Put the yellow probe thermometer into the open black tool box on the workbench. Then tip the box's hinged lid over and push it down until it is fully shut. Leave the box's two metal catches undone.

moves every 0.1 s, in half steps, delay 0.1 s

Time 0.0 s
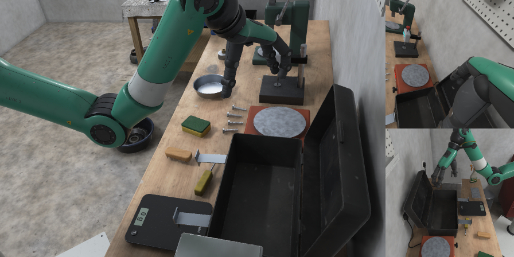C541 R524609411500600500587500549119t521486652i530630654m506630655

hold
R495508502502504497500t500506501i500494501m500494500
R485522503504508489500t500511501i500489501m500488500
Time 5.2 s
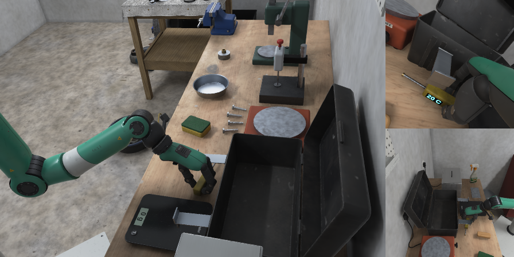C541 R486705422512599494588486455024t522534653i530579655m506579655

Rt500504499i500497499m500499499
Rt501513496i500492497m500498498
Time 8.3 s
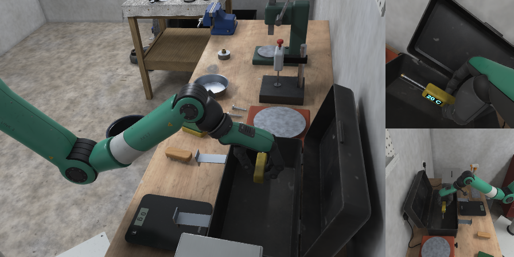C541 R528671399513599497595487473021t522536653i530577654m506577654

hold
hold
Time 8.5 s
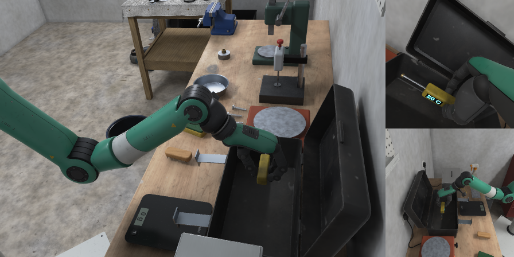C541 R529671399513599497596487473021t522536653i530577654m506577654

R499524502
R499552502
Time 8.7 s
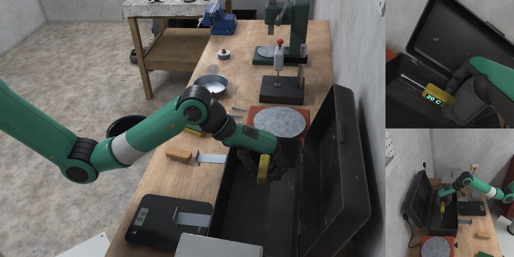C541 R529671399513599497595486473021t522536653i530577654m506577654

R500574500
R500584500
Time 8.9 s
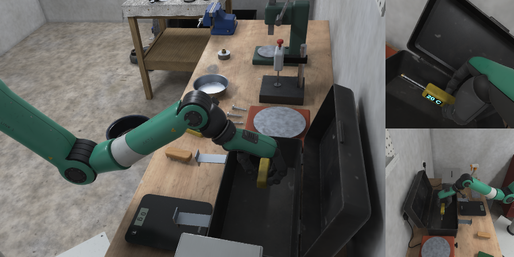C541 R529677399513599497595487473021t522536653i530577654m506577654

R500586500
R500578500
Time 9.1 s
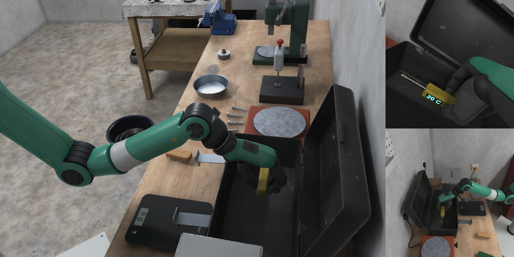C541 R529686399513599497595487473021t522536653i530577654m506577654

R500562500
R500544500
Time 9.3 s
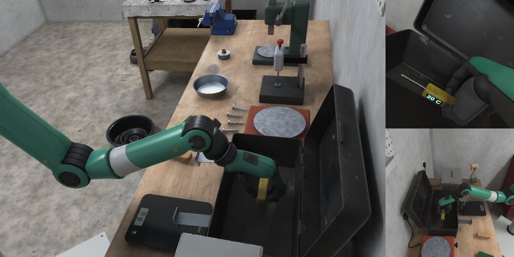C541 R529695399513599497595487473021t522536653i530577654m506577654

R500532500
R499528502
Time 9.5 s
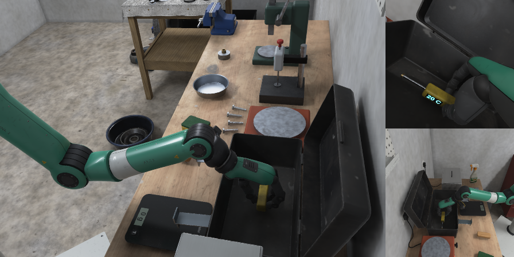C541 R529700399513599497595487473021t522536653i530577654m506577654

R497516501
hold
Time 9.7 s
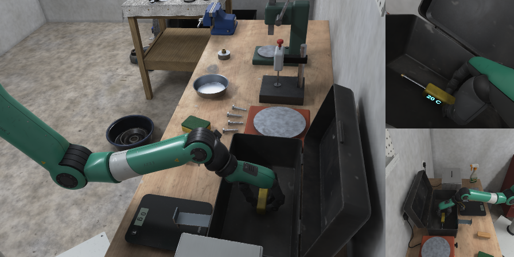C541 R529704399513599497595487473021t522536653i530577654m506577654

R500500500
hold
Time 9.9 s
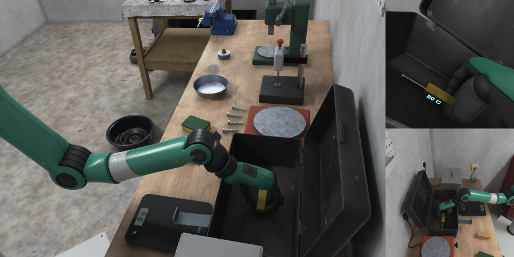C541 R529704399513599497595486473021t522536653i530577654m506577654

Rt502515496i499491497m500495498
Rt501505499i500497499m500498499
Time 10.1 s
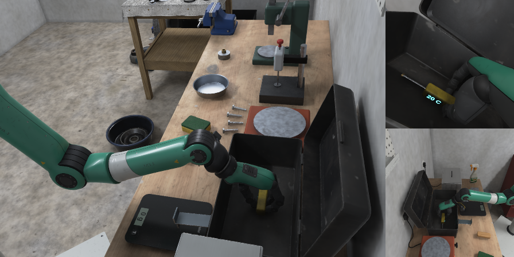C541 R529704399513599497595486473021t522536653i530577654m506577654

Rt500499500i500501500m500501500
Rt500499500i500501500
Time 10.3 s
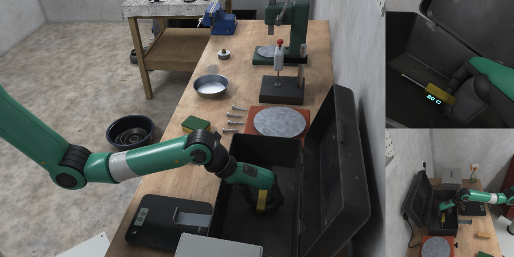C541 R529704399513599497595486473022t522536653i530577654m506578654

Rt500498500i500502500m500502500
Rt500498500i500502500m500502500
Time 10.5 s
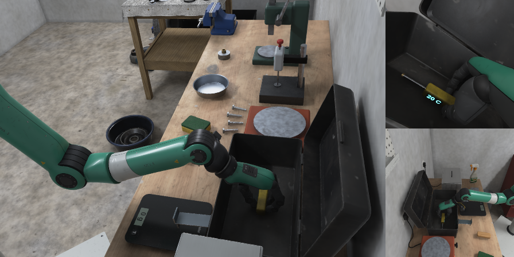C541 R529704399513599497595486473024t522534653i530579654m506579654

Rt500495500i500506500m500507500
hold
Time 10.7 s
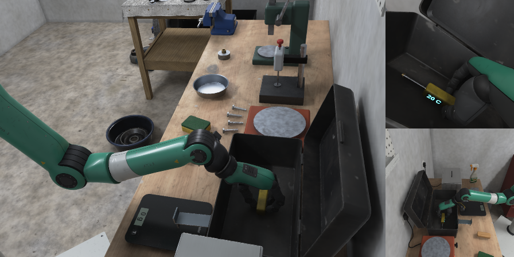C541 R529704399513599497595486473026t521533653i530580654m506580654

Rt500498500i500504500
hold
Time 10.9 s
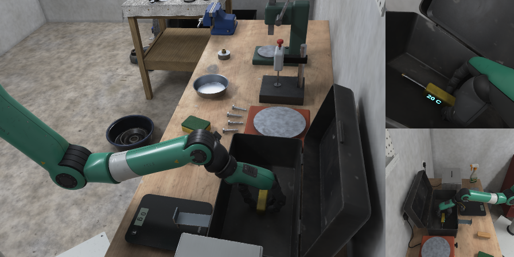C541 R529704399513599497595486473034t521530653i530584654m506585654

Ri500501500
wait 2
R500474500498500499500t500494500i500506500m500506500
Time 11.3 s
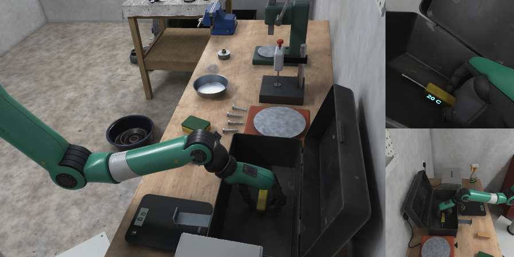C541 R529704399513599497595486473036t521530653i530586654m506586654

R500444500497500496500t500489500i500511500m500511500
R501418498498500495500t500484500i500516500m500516500
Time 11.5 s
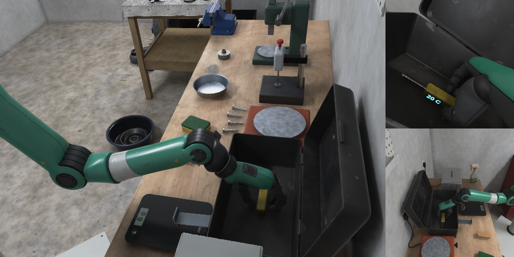C541 R529702399514599496595486473039t521529653i530587654m506588654

R501404498499500493500t500485500i500514500m500514500
R506396497498500492500
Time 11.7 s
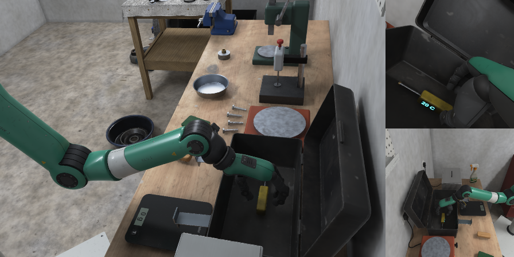C541 R529694399516599495595483474057t521519653i530597655m506597655

R513396493496500491500
R521396491497500489500
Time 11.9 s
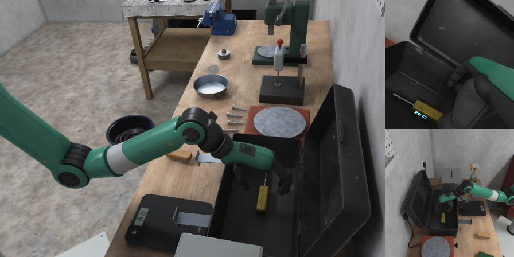C541 R530682399519598495594480474073t521511653i530605655m505605654

R523400488498500487500
R527402485496500486500
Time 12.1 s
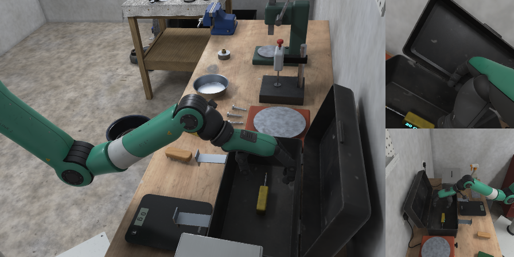C541 R532671398524597494593475474075t521510653i530605655m505606654

R528402486494500485500
R530400487494500485500
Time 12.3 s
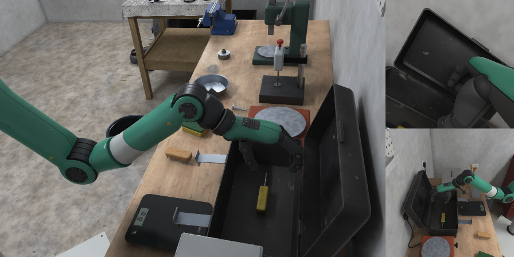C541 R535660396529595492592470474076t521510653i530605655m505606654

R531402485495500484500
R532404484497500485500
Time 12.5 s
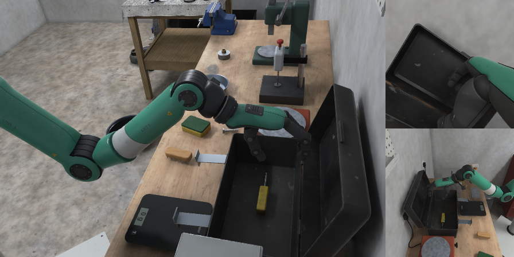C541 R539649394534594490590465475076t521510653i530605655m505606654

R535410483496500486500
R550432480496502486500
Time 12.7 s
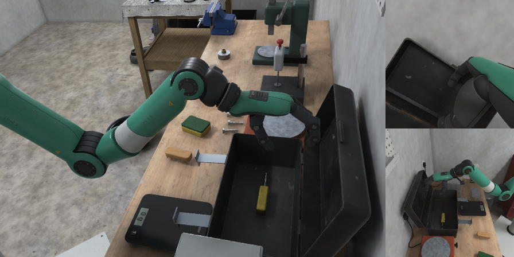C541 R543638393539591489588459475076t521510653i530605655m505606654

R565462479496502486500
R566496480497500489500
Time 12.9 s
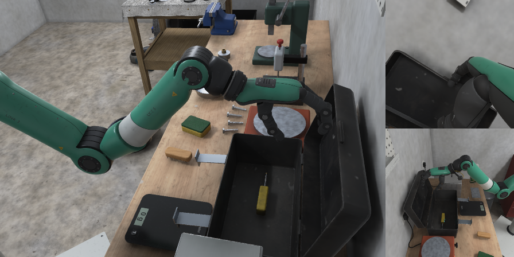C541 R548630390543589488586455476076t521510653i530606655m505606654

R558522482
R536536488
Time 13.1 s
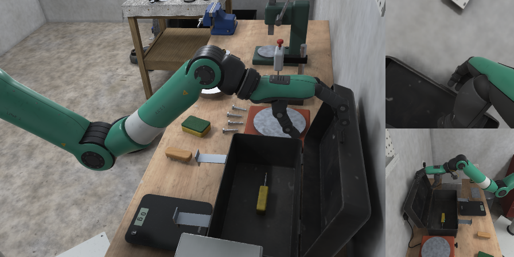C541 R556628388547587487584452476076t521510653i530606655m505606654

R514536496499500497500
R502524501
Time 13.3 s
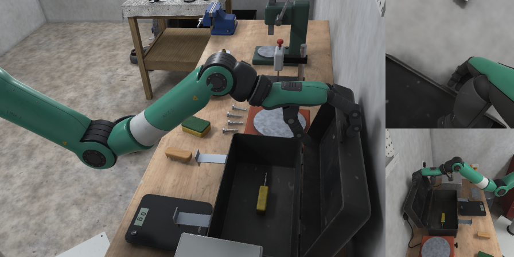C541 R560632387547587487584451476076t521510653i530606655m505606654

hold
hold
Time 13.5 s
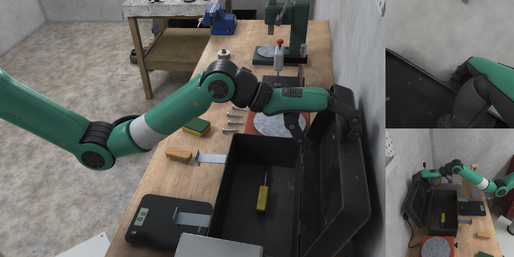C541 R561634387548587486583450476076t521510653i530606655m505606654

Ri499500500
R496502503
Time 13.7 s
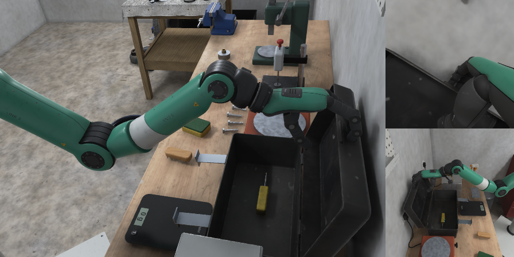C541 R561634387548587486583450476076t521510653i530606654m505606654

R478500506498500495500
R455496511497500489500m501500500
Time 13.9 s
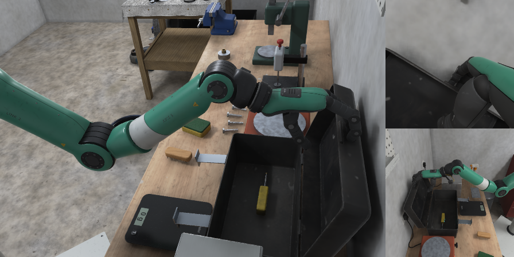C541 R560634387549586486583449476077t521509653i529607654m505607654

R432496519494500485500m501499500
R418498523495500481500
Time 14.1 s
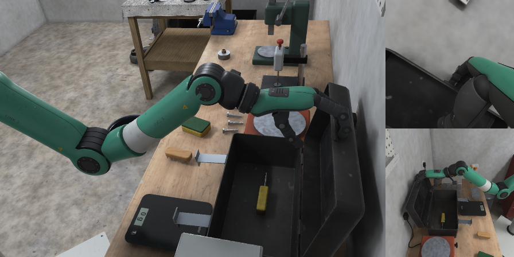C541 R554633389553583485580445477078t521509653i529608654m506608655

R413506525495500476500i500497500m500497500
R413516525493500475500
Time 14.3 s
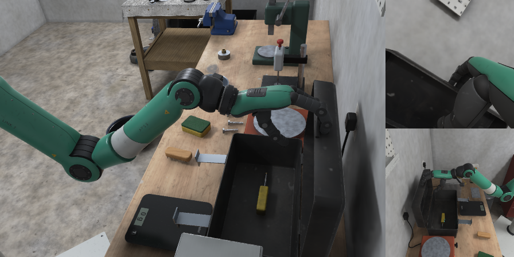C541 R545633391560578483575437479079t521509653i529608654m506608655

R415524526492500477500i501497500m500496500
R420526524494500478500
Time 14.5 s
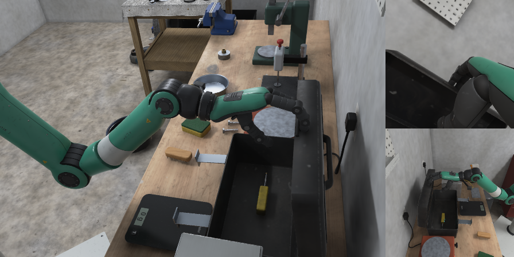C541 R536634394568571481568429481078t521509653i529607654m506608655

R437518518495500484500i501497501m500496500
R456504512497500489500i500499500
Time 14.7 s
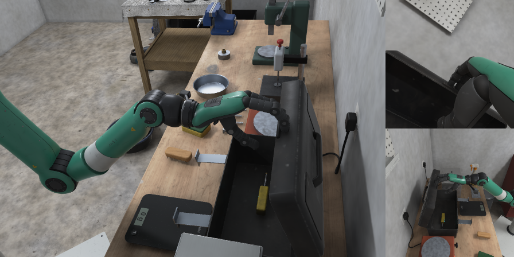C541 R528636396573565479562424482076t521509653i530605654m506606655

R478498506498500495500i500501500m500499500
Rm500501500
